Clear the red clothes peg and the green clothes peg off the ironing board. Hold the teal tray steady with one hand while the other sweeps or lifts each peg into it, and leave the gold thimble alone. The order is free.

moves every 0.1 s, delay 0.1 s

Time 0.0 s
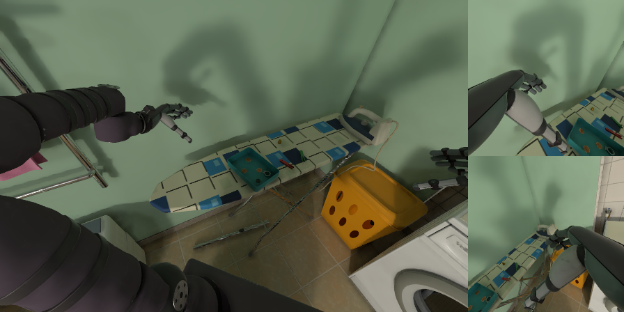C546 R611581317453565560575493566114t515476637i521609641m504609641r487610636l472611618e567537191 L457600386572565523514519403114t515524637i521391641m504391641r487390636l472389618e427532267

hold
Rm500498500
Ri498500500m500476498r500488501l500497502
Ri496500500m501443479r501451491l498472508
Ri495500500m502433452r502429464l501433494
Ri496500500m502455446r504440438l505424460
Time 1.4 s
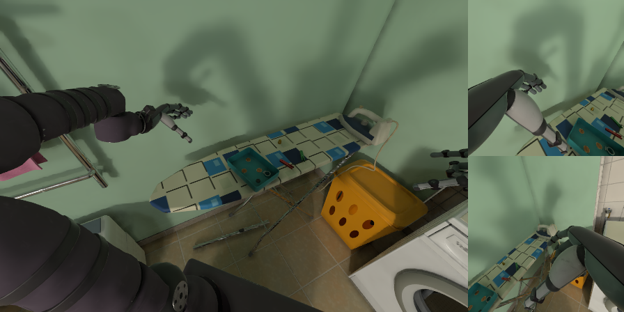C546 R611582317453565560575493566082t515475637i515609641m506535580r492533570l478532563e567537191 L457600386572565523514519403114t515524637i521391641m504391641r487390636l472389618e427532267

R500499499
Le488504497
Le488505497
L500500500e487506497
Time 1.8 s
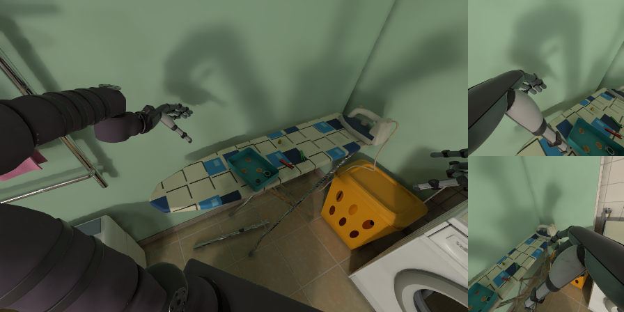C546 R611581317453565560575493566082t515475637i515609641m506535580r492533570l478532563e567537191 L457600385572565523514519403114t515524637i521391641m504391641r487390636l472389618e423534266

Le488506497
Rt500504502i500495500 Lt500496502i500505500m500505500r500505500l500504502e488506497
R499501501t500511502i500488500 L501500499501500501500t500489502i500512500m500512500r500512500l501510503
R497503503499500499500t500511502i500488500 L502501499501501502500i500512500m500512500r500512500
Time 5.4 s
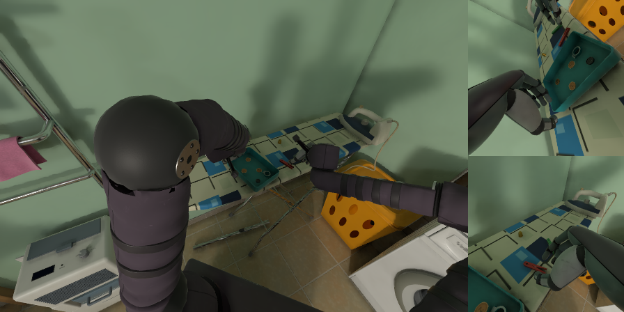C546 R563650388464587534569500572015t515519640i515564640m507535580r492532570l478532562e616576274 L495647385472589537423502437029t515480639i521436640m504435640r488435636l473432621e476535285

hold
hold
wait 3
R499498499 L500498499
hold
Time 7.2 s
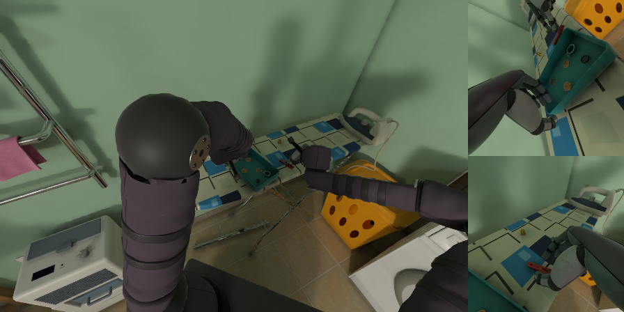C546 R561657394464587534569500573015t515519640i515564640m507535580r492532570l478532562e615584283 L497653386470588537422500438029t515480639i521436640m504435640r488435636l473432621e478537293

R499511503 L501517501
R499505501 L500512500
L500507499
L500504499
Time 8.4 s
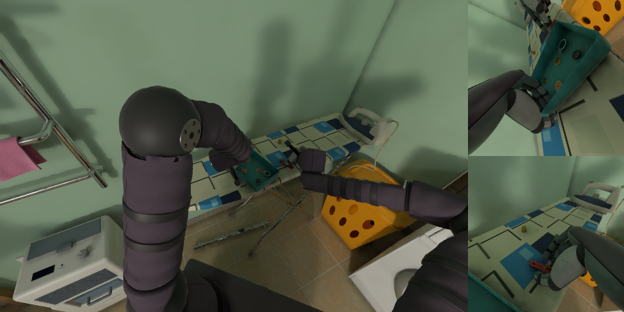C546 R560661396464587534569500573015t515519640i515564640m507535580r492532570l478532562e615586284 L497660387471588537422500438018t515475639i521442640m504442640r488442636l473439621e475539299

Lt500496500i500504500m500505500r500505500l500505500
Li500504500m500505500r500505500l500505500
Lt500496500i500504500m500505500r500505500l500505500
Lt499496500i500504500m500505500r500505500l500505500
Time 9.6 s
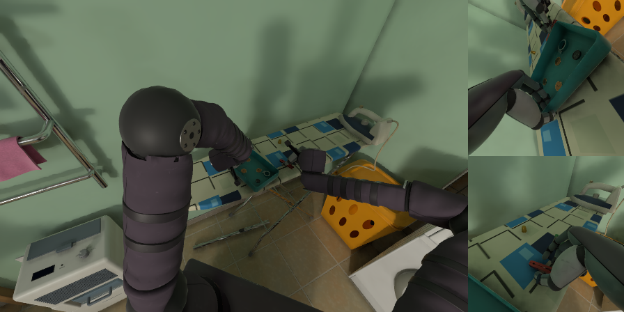C546 R560661396464587534569500573015t515519640i515564640m507535580r492532570l478532562e615586284 L497660387471588537422500438000t515467639i521452640m504453641r487453636l473454621e475539299

hold
R500500499
R500502499500501501500
R500504499
R500504499
R500504499
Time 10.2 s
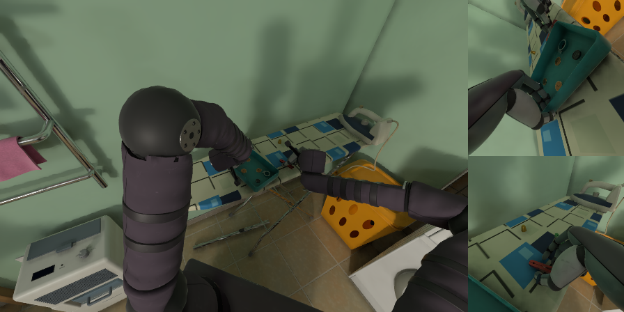C546 R560662396464587534569500572015t515519640i515564640m507535580r492532570l478532562e615587284 L497660387471588537422500438000t515467639i521452640m504453641r488453636l473455621e475539299

R500504499
R499504499
R499504499
R500499499 Lt500493498m500504498r500501499
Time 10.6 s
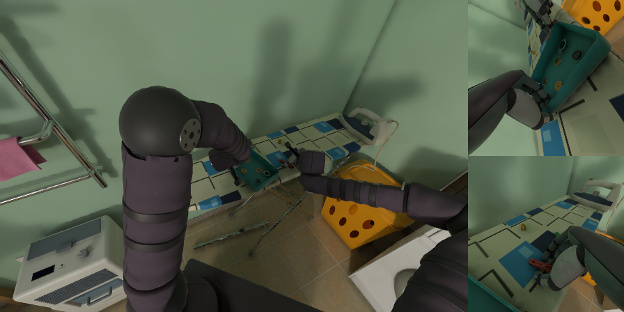C546 R560663395464586535569500572015t516520640i515564640m507535580r492532570l478532562e616588284 L497660387471588537422500438000t515467639i521452640m504453641r488453636l473455621e475539299

Rt499500500
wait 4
Rt499500500
R499500500t499505500i500496500
Rt500505500
Rt500505500i500496500
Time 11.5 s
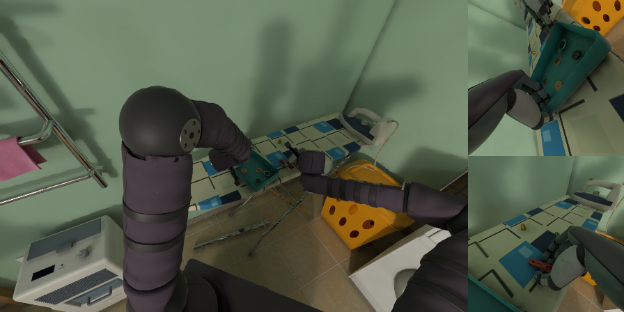C546 R560663396464586535569500572013t515521640i515562640m507535580r492532570l478532562e616588284 L497660387471588537422500438000t515467639i521452640m504453640r487453636l473455621e475539299

R500500499t500504500i500496500
Rt500504500i500496500
Rt499504500i500496500
Rt499505500i500495500
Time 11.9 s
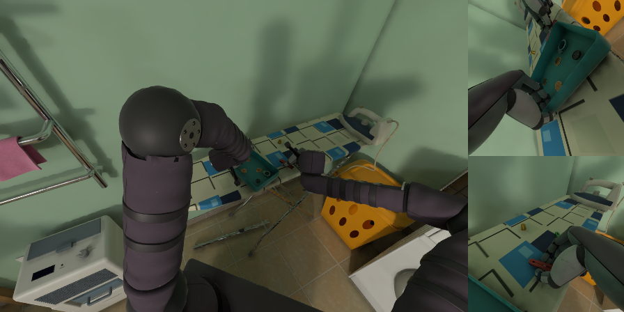C546 R560663396464586534569500572006t516525640i515558640m507535580r492532570l478532562e616588284 L497660387471588537422500438000t515467639i521452640m504453640r487453636l473455621e475539299

Rt499505500
Rt499505500i500495500
Rt499501499i500499499
Rt499505498i500495498m500500498r500500498l500500499 Lm501505497
Rt500506498i501494497m500500496r500500496l500500497
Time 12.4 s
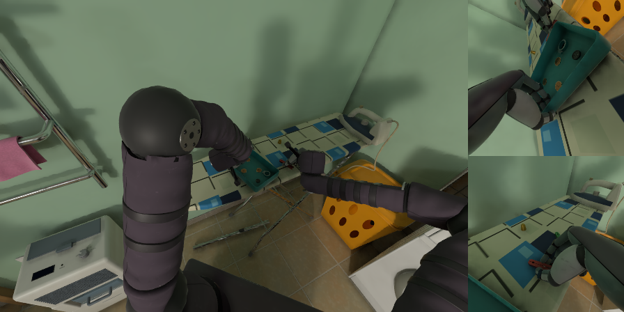C546 R560663396464586535569500572002t516528640i515555641m507535580r492532570l478532562e616588284 L497660387471588537422500438000t515467639i521452640m504453640r487453636l473455621e475539299

Rt499505499i500495499 Lr500500501
Ri500496499m500500496r500500496l500500497
Rt499503499i500497499m500500496r500501497l500501497
Rt500504499m500500496 Li500501500r500502499
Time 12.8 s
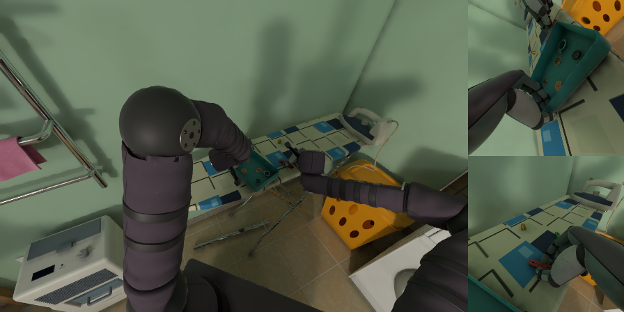C546 R560663396464586535569500572001t516529639i515554641m507535576r492532566l478532559e616588284 L497660387471588537422500438000t515467639i521452640m504453640r487452637l473455621e475539299

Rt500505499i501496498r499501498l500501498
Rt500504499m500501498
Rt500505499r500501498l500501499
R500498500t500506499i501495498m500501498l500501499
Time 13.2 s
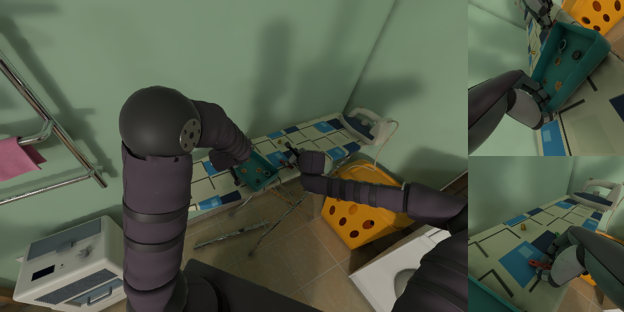C546 R560663395464587535569500572001t516529639i515554640m507536572r491534563l478533557e616588284 L497660387471588537422500438000t515467639i521452640m504453640r487453636l473455621e475539299

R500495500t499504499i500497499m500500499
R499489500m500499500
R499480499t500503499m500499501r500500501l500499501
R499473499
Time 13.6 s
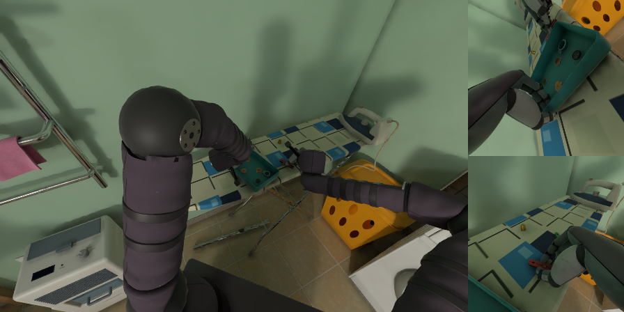C546 R560662396464587534569500572001t515529639i515554640m507536570r491534562l478534556e616587284 L497660387471588537422500438000t515467639i521452640m504453640r487453636l473455621e475539299

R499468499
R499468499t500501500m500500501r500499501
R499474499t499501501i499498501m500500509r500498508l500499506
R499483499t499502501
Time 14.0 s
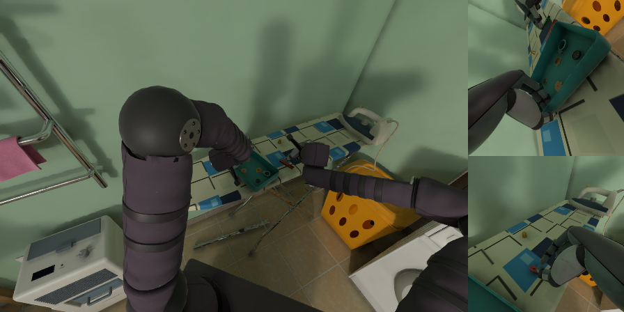C546 R560653396464586535569500572000t516532638i515552639m507535571r491534563l478533557e614581282 L497660387471588537422500438000t515467639i521452640m504453640r487453636l473455621e475539299

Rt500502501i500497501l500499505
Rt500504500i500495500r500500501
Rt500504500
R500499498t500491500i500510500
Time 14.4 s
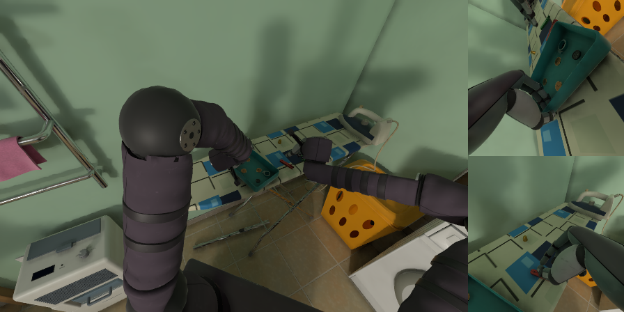C546 R560649396464586535569500572000t515534640i515549641m507535580r491532570l478532563e613578281 L497660387471588537422500438000t515467639i521452640m504453640r487453636l473455621e475539299

R501500494t500484500i500517500
R503501490500499500500
R504502486t500492500i500508500
R504502484500498500500
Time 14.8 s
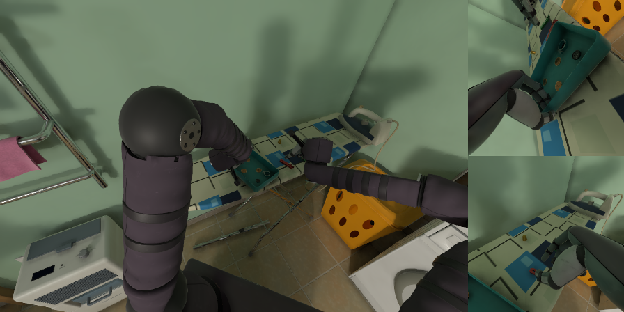C546 R561649394464587534569500572012t515522640i515563641m507536580r491532570l478532563e614578280 L497660387471588537422500438000t515467639i521452640m504453640r487453636l473455621e475539299

R504501485
R503501487500498500500
R502500492
R501500495
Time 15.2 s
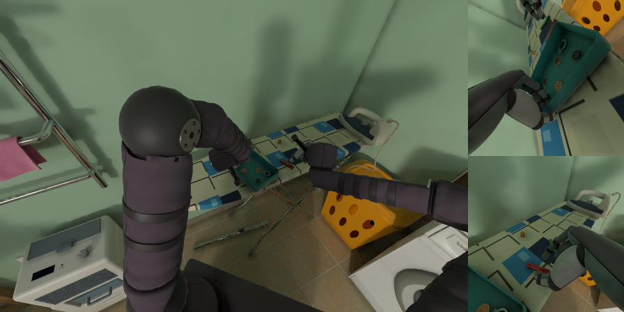C546 R562650389463586534568500573016t515519640i515564641m507536580r491532570l478532563e616577276 L497660387471588537422500438000t515467639i521452640m504453640r487453636l473455621e475539299

hold
hold
hold
R499501502
R498505504
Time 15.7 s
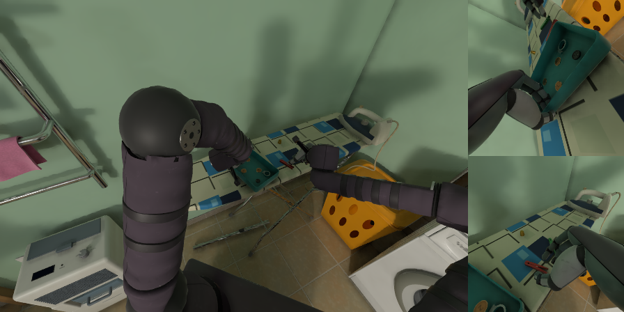C546 R562650388463587534567500574016t515519640i515564641m507536580r491532570l478532563e616576275 L497660387471588537422500438000t515467639i521452640m504453640r487453636l473455621e475539299

R497511508
R495516512500501500500
R495521513
R495524513
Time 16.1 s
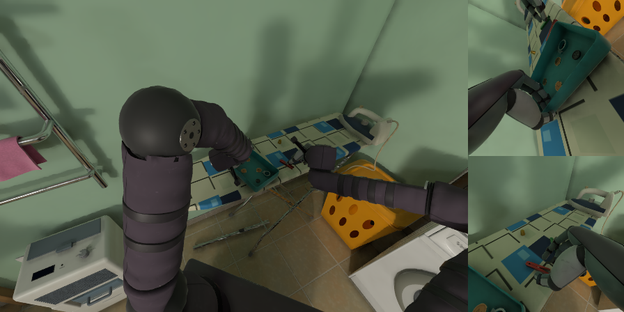C546 R561654392463587534568500574016t515519640i515564641m507536580r491532570l478532563e616581279 L497660387471588537422500438000t515467639i521452640m504453640r487453636l473455621e475539299

R496523509
R497519506
R499513502
R500508500
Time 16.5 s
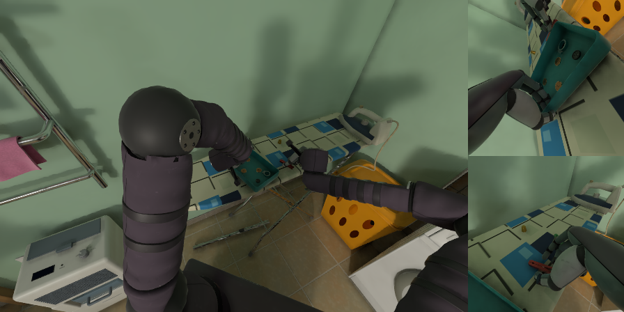C546 R560661395463587534568501573016t515519640i515564641m507536580r491532570l478532563e616586283 L497660387471588537422500438000t515467639i521452640m504453640r487453636l473455621e475539299

hold
hold
hold
Rt500506500i500495500
hold
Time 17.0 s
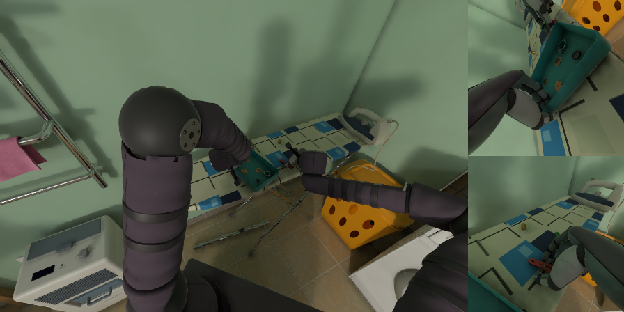C546 R560663395463587534568500573016t515519640i515564641m507536580r491532570l478532563e616588284 L497660387471588537422500438000t515467639i521452640m504453640r487453636l473455621e475539299

Ri500495500
Rt499505500i500495500
R499500500t499504500i500495500
Rt499505500i500495500
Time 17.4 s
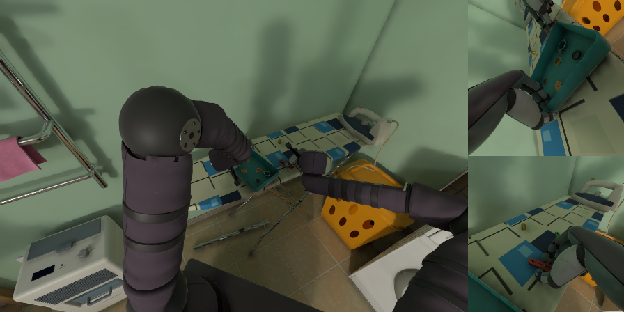C546 R561663395463587534568500573006t516526640i515558641m507535580r491532570l478532563e616588284 L497660387471588537422500438000t515467639i521452640m504453640r487453636l473455621e475539299

Rt499505500i500494500 Lt499493498r501502499
Rt499505500i500494500
Rt499503499i500497499
Rt500506498i501494497m500500497r500500497l500501497
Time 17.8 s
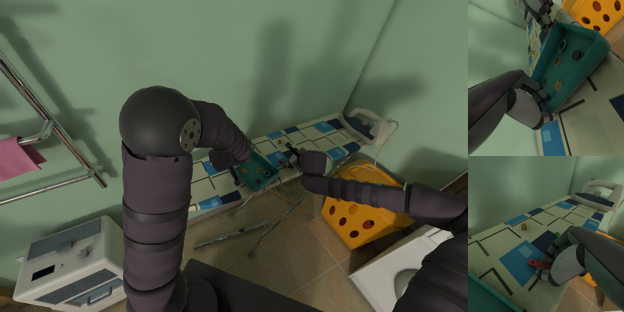C546 R560663395463587534568500573001t515528640i515554642m507535580r491532570l478532563e616588284 L497660387471588537422500438000t515467639i521452640m504453640r488453636l473455621e475539299

Rm500500496r500500496l500500497
Rt500508498i501492497l500500497
Rm500500496r500500496l500500497
R500500499
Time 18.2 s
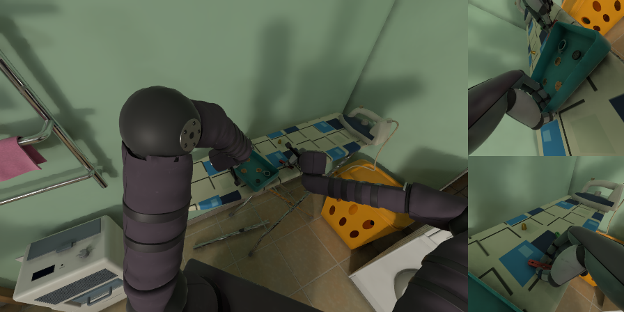C546 R560663395463587534568500573001t516529640i515553641m507536576r491532566l478532559e616588284 L497660387471588537422500438000t515467639i521452640m504453640r488453636l473455621e475539299

Ri501493498m500500496r500501497l500501497
Rm500500496r500501497l500501497
hold
R500497499m500501497r500501498l500501498
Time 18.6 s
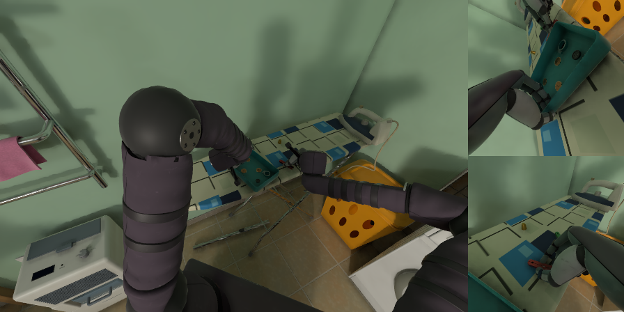C546 R560663395463587534568500573001t516529640i515553641m507536571r491533562l478533556e616588284 L497660387471588537422500438000t515467639i521452640m504453640r488453636l473455621e475539299

R500493499
R499485499t500507499i500494498
R499477500t500506499i500495498m500500501r500500501l500500501
R498470499m500499502
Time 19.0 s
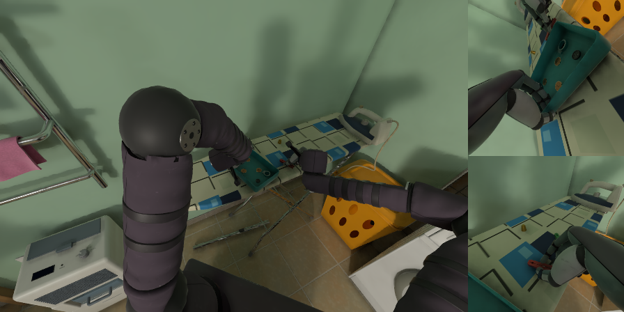C546 R560661395463587534568500573001t515529640i515554641m507537569r491534561l478534554e616586283 L497660387471588537422500438000t515467639i521452640m504453640r488453636l473455621e475539299

R499467499r500500502l500500502
R499471499m499500502
R499477499500500499500
R499485500
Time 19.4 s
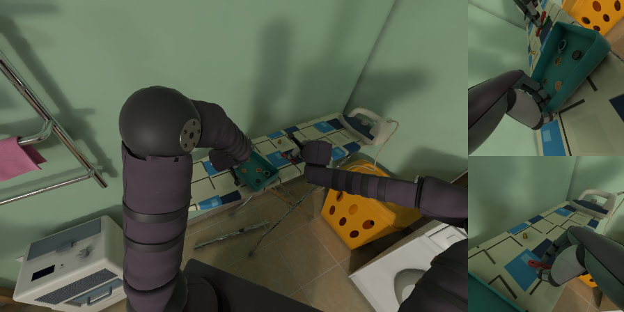C546 R560651395463587534568500573001t515529640i515554641m507536571r491534563l478534556e614580281 L497660387471588537422500438000t515467639i521452640m504453640r488453636l473455621e475539299

hold
hold
R500499499
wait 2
R495499497500498500500
R488499494500495500500
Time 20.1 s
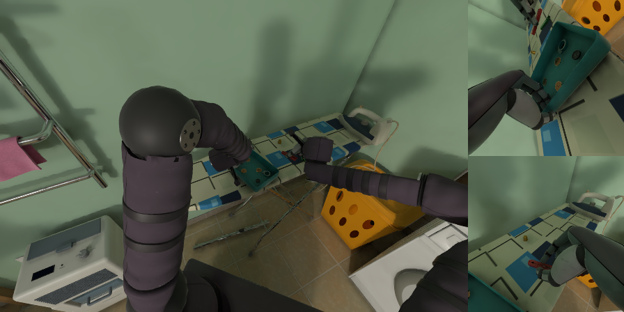C546 R560649395464587534568500573001t515529640i515554641m506536571r491534563l478534556e613577280 L497660387471588537422500438000t515467639i521452640m504453640r488453636l473455621e475539299

R476499488500489500500
R465499483500484500500
R454499479500480500500
R448499477500478500500 Lt500493499i500502499r500501499
